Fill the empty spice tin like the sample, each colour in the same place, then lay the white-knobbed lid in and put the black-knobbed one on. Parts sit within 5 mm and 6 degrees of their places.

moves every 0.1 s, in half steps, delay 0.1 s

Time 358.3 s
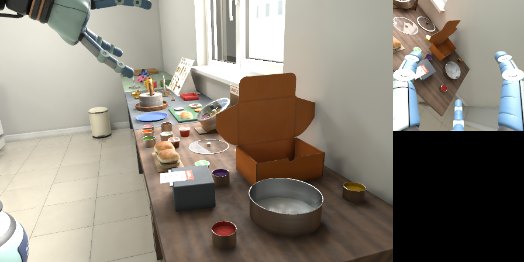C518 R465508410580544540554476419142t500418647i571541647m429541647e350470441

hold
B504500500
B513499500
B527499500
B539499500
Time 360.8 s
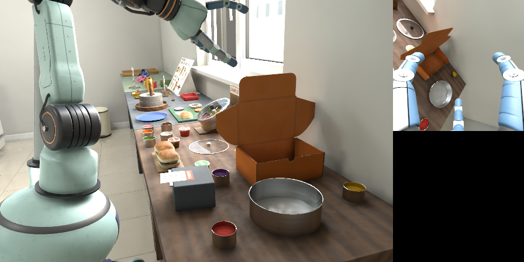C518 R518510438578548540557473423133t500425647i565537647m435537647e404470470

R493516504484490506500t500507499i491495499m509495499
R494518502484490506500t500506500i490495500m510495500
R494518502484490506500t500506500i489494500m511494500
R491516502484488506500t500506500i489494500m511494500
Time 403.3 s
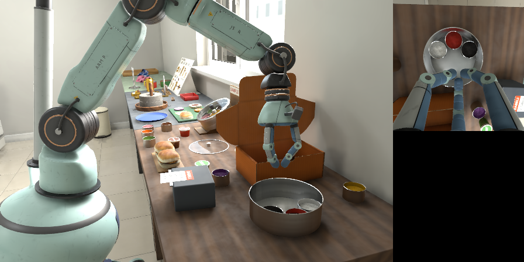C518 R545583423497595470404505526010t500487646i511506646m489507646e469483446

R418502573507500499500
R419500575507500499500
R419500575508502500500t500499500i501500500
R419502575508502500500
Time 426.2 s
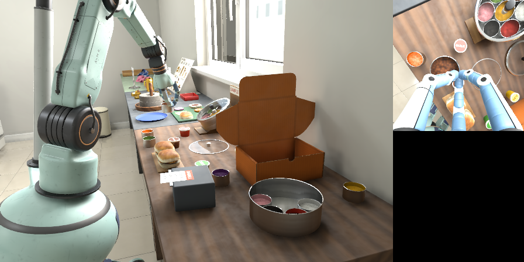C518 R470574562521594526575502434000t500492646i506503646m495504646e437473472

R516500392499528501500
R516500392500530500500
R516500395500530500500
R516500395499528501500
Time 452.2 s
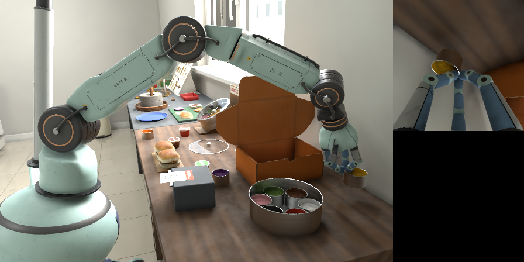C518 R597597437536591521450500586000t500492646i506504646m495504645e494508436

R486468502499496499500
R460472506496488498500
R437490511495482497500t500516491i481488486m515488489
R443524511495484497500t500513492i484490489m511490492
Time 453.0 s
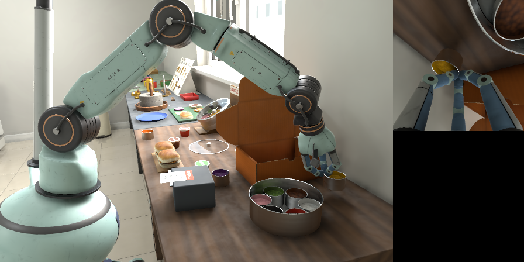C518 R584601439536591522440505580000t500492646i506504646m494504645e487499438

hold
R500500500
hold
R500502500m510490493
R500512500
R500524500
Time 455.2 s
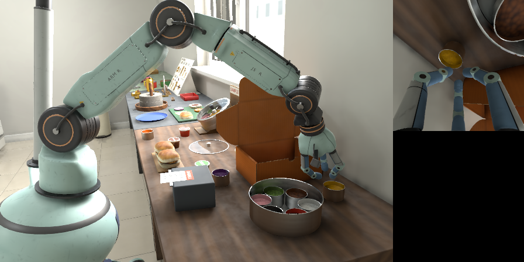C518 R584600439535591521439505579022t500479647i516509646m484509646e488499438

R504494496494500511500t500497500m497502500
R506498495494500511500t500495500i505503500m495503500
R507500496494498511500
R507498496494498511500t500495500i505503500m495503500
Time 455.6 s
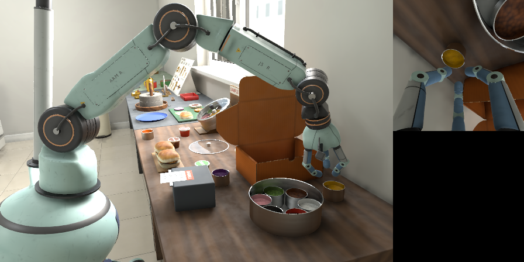C518 R585598438529594518438504579029t500477646i519512646m481511646e489502438

R504500496492500509500
R504500496492500509500t500495500i505502500m495503500
R504500496494498511500m497502500
R506500495494498511500t500495500i505502500m495503500
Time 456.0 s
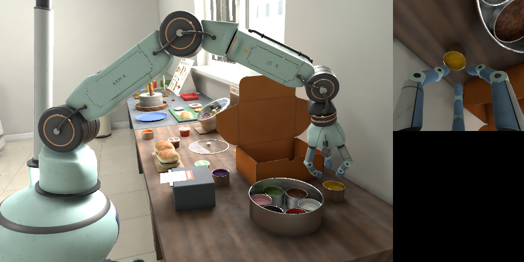C518 R586598437520597512437503578041t500471646i525515646m475514646e492506439

R506500495492500509500m497502500
R506500495492500509500t500495500i504503500m495503500
R507500496494498511500m497502500
R506500498494498511500t500495500i504503500m495502500
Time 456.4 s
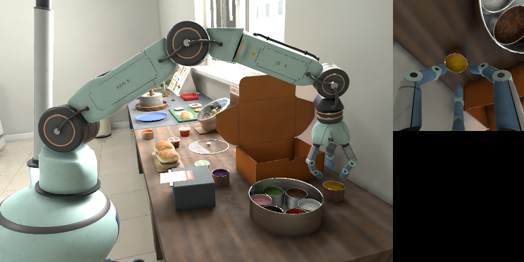C518 R587598436513599507437502577052t500466646i530517646m470517647e496512439

R504500496494500511500
R504500496495500510500t500495500i505503500m495503500
R506500495495498510500m497502500
R506502495492498509500
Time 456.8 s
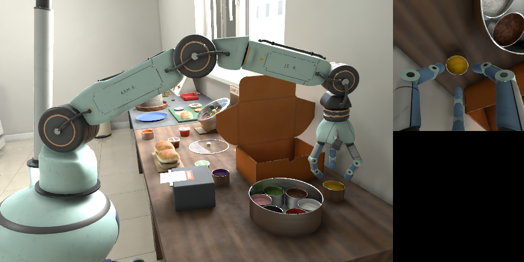C518 R588598435505600503436501577061t500461646i533519646m466519647e500519439

R503502497
hold
hold
hold
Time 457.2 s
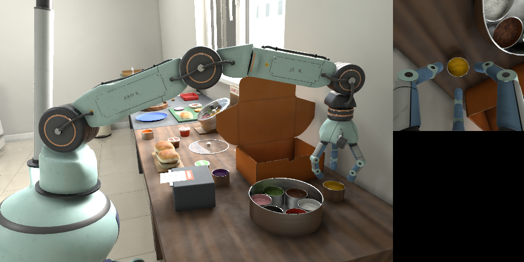C518 R589599434500600500435500576067t500459646i536521646m464521647e502525439

R501520499
R501538499
R501544499
R500538500
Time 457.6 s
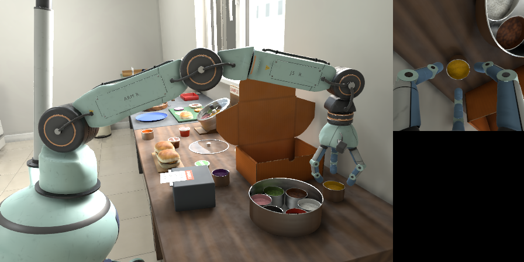C518 R589601434500600500435500576067t500459646i536521646m464521647e503526439

R500522500
hold
hold
R500500500t500505500i495497500m505497500
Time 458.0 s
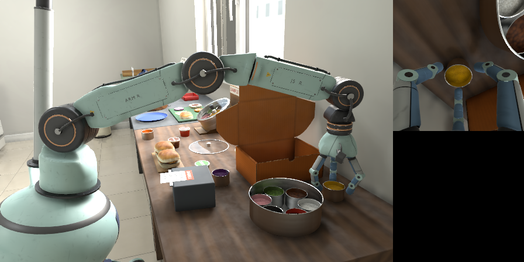C518 R589608434500600500435500576067t500459646i536521646m464521647e503528439

Rt500503500i499499500m501499500
Rt500504500i495497499m506497499
Rt500504500i497498500m504498500
Rt500504500i496498500m504498500
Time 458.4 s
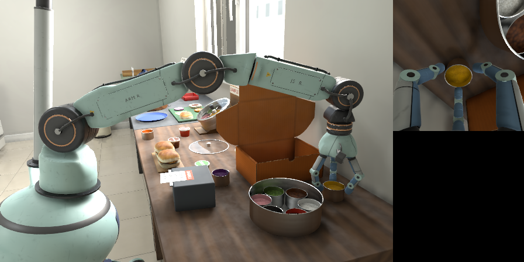C518 R589608434500600500435500576059t500462646i533519646m468519646e503528439

Rt500504501i497498501m504498501
Rt500504500i497498500m504498500
Rt500499500i496498500m500499500
Rt500502499i498499499m502498499
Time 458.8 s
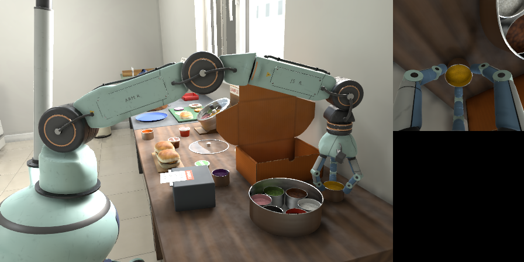C518 R589608434500600500435500576052t500466647i530517647m471517647e503528439

Rt500506499i494497499m507496498
Rt500510497i491495497m512494496
Rt500510497i490494497m513493496
R500496500
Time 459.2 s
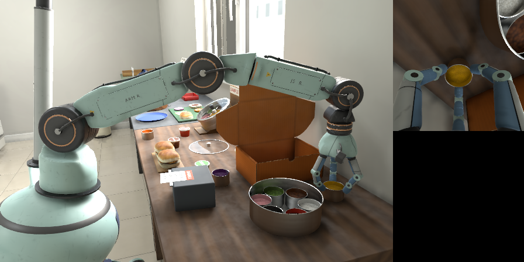C518 R589608434500600500435500576049t500467646i529517646m472517646e503528439

R500476500i489494497m511492496
R500454500
R500444500
R500452500
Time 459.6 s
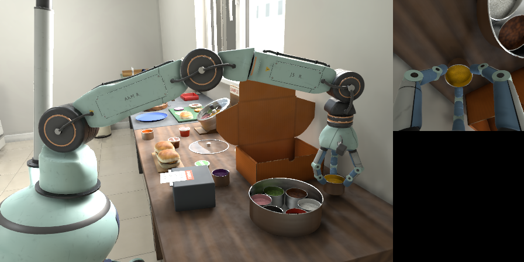C518 R589603434500600500435501576049t500467646i528516646m472517646e503526439

R500472500
hold
hold
hold
R496480498
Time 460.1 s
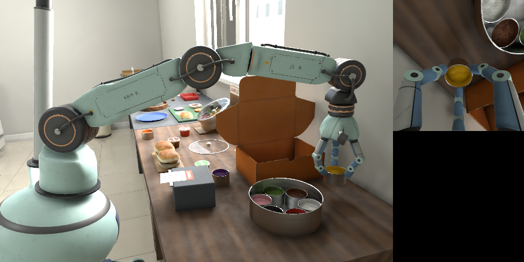C518 R589596434500600500435501576049t500467646i528516646m472517646e502525438

R488462495
R463464482501498501500
R437478468501496501500
R419488460500496500500
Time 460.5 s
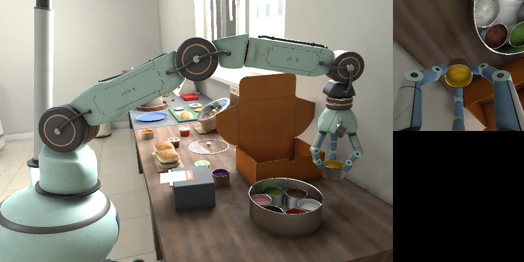C518 R587591433500600500435500576049t500467646i528516646m472517646e499517438

R412496458500496500500
R412502458499494501500
R416502457499494501500
R417502458
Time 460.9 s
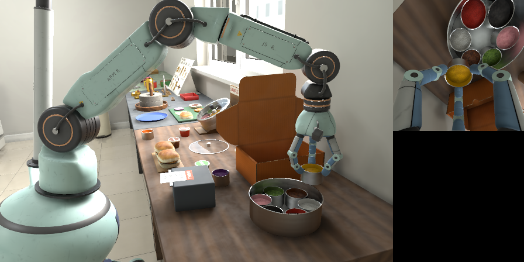C518 R567589423501600500432500573049t500467646i528516646m472517646e486498437

R426502465500496503500
R446500473
R466500482
R482500492500500500500
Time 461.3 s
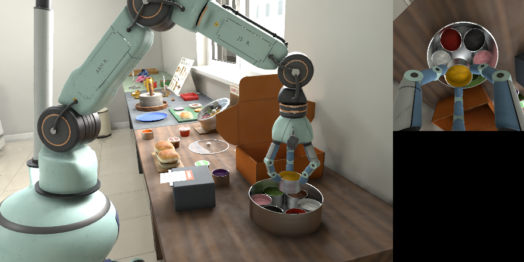C518 R553590416500600500430500571049t500467646i528516646m472517646e476488436

hold
hold
hold
R503514500499500501500
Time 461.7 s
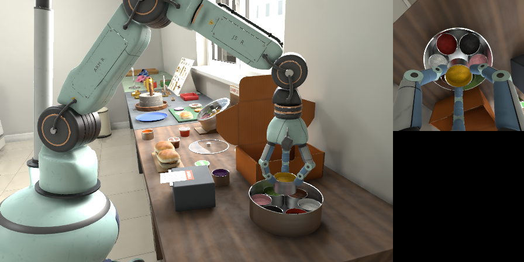C518 R549590414500600500430500571049t500467646i528516646m472517646e475487436

R504528499497500503500
R503536500
R503536500
R500538500
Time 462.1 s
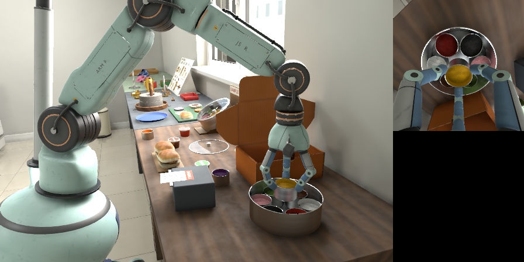C518 R550595414499600499430500571049t500467646i528516646m472517646e477489435

R500538500
R500532500
R499526499
R500514500
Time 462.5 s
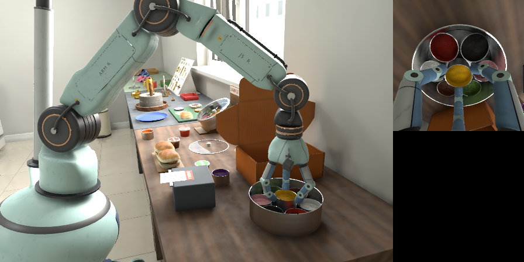C518 R550603414499600499430500571049t500467646i528516646m472517646e481492435

R500504500
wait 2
R500500500t500506498i492495497m508494497
Rt500502499i497498499m503498499
Rt500499500i501501500m499501500
Rt500497500i503502500m497502500
Rt500497500
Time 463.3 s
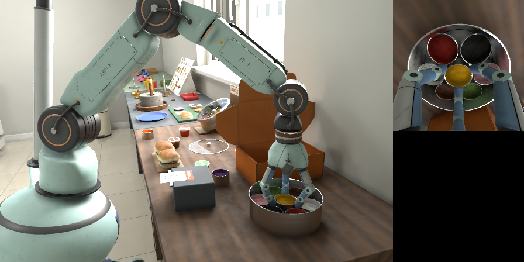C518 R550605414499600499430500571051t500466646i529516646m471517646e481493435

hold
R500496500i502501500m498501500
R500476500t500498500m497501500
R499452501t500499500
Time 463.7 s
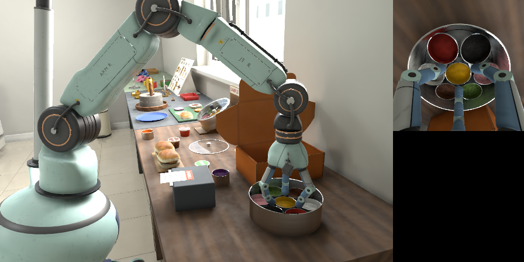C518 R550604414499600499430500571055t500464646i531518646m470518646e481492435

R493426507500498497500
R481412517500494494500m500499500
R458428540499488484500t500503500i495497499m505497499
R438454563499482474500t500502500i499499500m502499500
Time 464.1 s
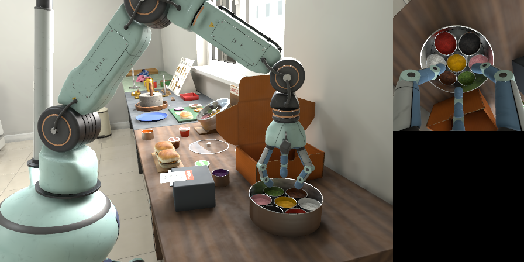C518 R548590416502600499428502570058t500463646i532519646m468519646e473485437

R426478574499480472500t500503500i496498500m503498500
R420494579499478474500t500499501i501501501m499501501
R422502578500478479500t500503500i496498500m504498500
R423502576501480483500t500499500i501500500m500500501
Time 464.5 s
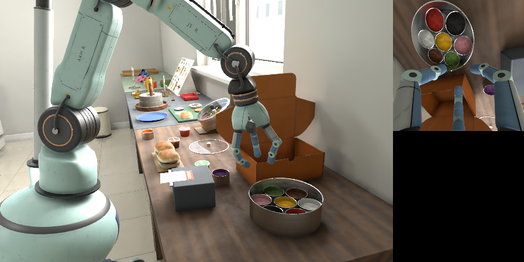C518 R534583431522598499421518559052t500465646i529517646m470517646e450472445

R422502578501480489500t500504499i495497499m505497499
R423500579500478494500t500501500i500499500m500499500
R425500578501478499500t500504500i495497499m505497499
R426500576504478502500t500501501i501500501m500500501
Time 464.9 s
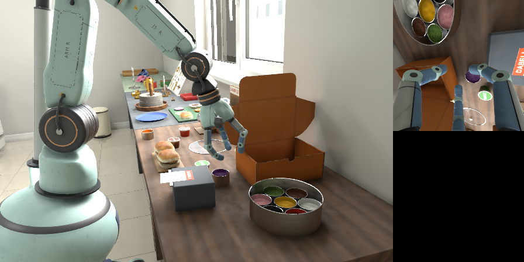C518 R517583448531595503415527546047t500467646i527515646m473516646e432466449

R425500578504478502500t500502499i496498499m504498499
R425500578503478503500t500500501i500501500m500500501
R423502579504478504500t500501500i500501500m499501500
R429502579504476502500t500499501i501501501m499501501
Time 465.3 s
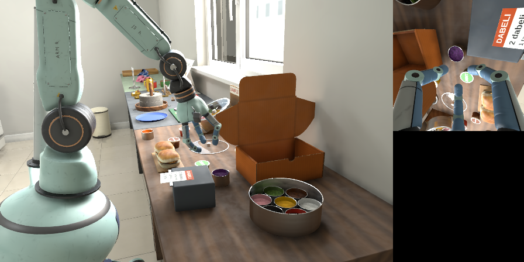C518 R500583465530595509409526531042t500469646i525514646m475514646e419465446

R435500587504476502500t500503499i496497500m505497499
R446500593504476502500t500501500i501500500m501500500
R471500600501474501500t500504499i496498499m505497499
R497500607501474501500t500502500i500500501m500500501
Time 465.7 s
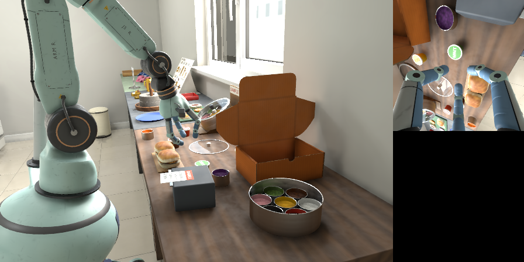C518 R487584480528595516405525518040t500470646i524514646m476514646e415464439

R521500607500476503500t500502499i496498499m504498499
R536500604499478501500t500502500i500500501m499500500
R546500603494480502500t500502500i497498499m504498499
R549500603493480504500t500502501i500500501m499500501
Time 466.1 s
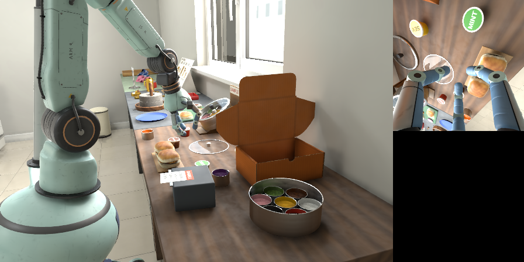C518 R488583506524595520403525498035t500473646i522513646m479512646e428466447

R549500603491478508500t500501500i497498499m503498499
R547504600490478509500t500501501i500500501m499500501
R544518595488480508500t500503499i496498499m504498499
R542538586488482508500t500499500i501500500m499501500
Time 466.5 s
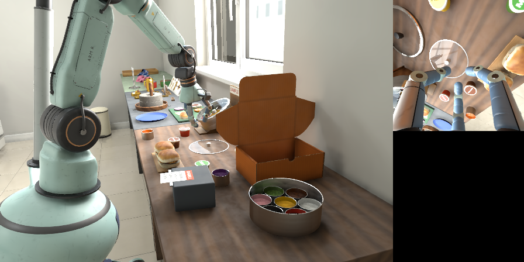C518 R498584528516597516404519480032t500475646i520512646m480511646e443472463

R530566561493486507500t500500501m499501500
R519582537497492505500t500499501
R509572516
R501550504
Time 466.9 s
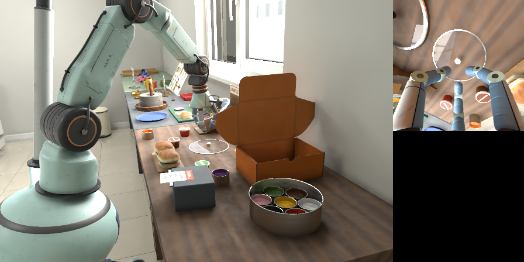C518 R505597542509599510406512469032t500475647i521512646m479512646e455484479

R499526499
hold
hold
hold
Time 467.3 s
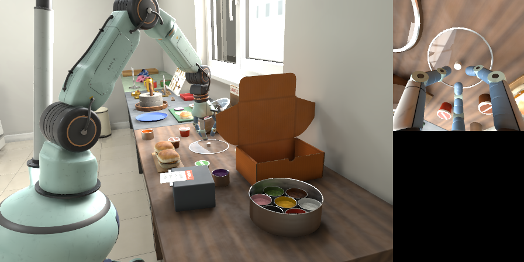C518 R505604542509599511406512469033t500475647i521512646m479512646e458487482

R506518500
R511536501
R510542502
R505536503
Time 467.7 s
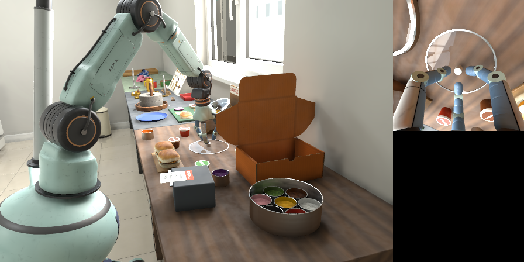C518 R507609542509599511406512469033t500475647i521512646m479512646e459489484

R503522503
hold
Ri500500501
Rt500507500i496498501m504497501
Rt500513500i491495501m510494501
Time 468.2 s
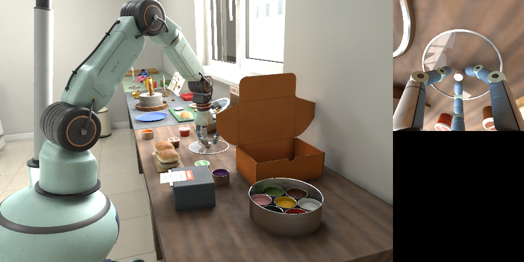C518 R507612543509599511406512469032t500475647i521512646m479512646e461491486

Ri490494500m510494500
R499502501t500503499i497498499m504498498
Rt500506496i493496496m508496495
Rt500511493i488493492m513492491
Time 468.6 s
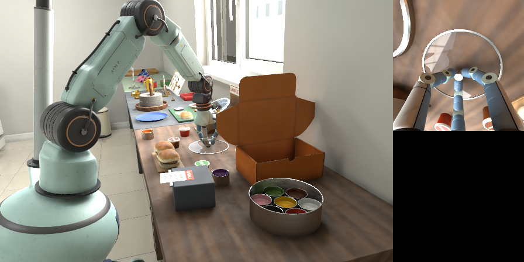C518 R507612543509599511406512469015t500485647i514508647m486508647e461491486

R500498500t500513493i485492491m516491491
R500484500
R500470500t500509496i488494494m512492494
R500456500t500507497i490496495m509493495
